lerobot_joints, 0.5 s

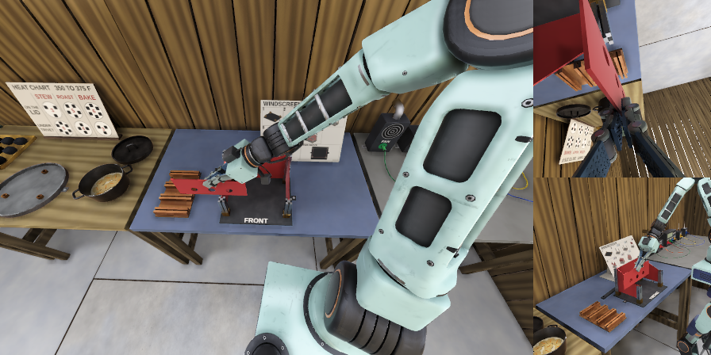R joints 12 25 49 133 71 27 -133, 292 388 239, -12 74 -66, -99 -16 0, 2. Torso joints 403. Head 11 54. Camera -8 149 729, 58 11 -81, 19 -98 0
{"j1.pos": 12.3, "j2.pos": 25.4, "j3.pos": 49.1, "j4.pos": 132.6, "j5.pos": 71.3, "j6.pos": 27.2, "j7.pos": -133.1, "grip.pos": 2, "t1.pos": 402.8, "pan.pos": 11.0, "tilt.pos": 54.1}

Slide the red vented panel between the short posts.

{"j1.pos": 26.4, "j2.pos": 21.0, "j3.pos": 41.8, "j4.pos": 136.8, "j5.pos": 60.2, "j6.pos": 41.1, "j7.pos": -137.8, "grip.pos": 0, "t1.pos": 402.6, "pan.pos": 11.0, "tilt.pos": 54.1}
